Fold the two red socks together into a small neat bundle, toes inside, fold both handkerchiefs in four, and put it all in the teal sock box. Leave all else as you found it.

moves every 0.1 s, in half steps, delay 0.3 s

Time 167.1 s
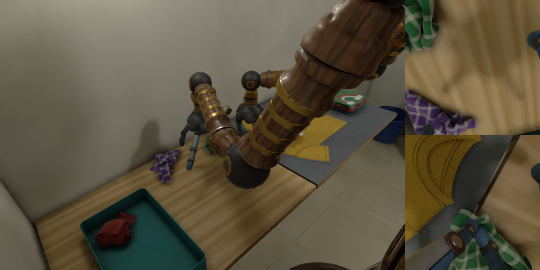C535 R540682504499600501406499467000t500497681i615500677m500515680r377500675e639592475 L490664466500600499592500461196t500610679i646500658m500390679r354500657e517602365

hold
R501498499 L500498497
hold
hold
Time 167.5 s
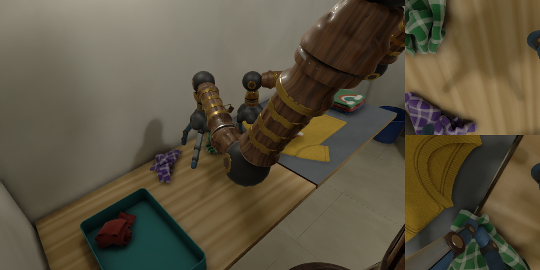C535 R541682504499600500406500465000t500497681i615500677m500515680r377500675e640591476 L492664468500600500593501463196t500610679i646500658m500390679r354500657e517602366

hold
R503498497 L499498496
hold
R501498499
hold
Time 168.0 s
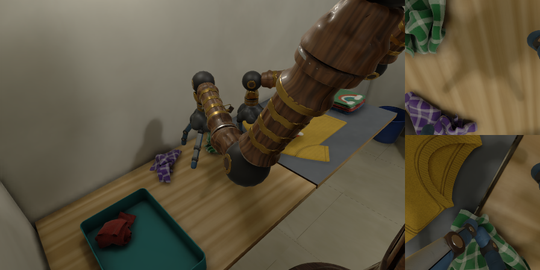C535 R541682504500600500406500465000t500497681i615500677m500515680r377500675e640591476 L492664468500600500593501463196t500610679i646500658m500390679r354500657e517602366

hold
R500488494501502501500 L496498484500508500500t500493500m500506500
R497474489503506503500 L489496466500518500500t500488500m500511500
R493452479503512503500 L482494437500532500500t500488500m500511499e508514456
R488434470504518504500 L473494415501546501500t500491500m500510499e520520440
R487424466503522506500 L465494400500554503500t500494500m500511500
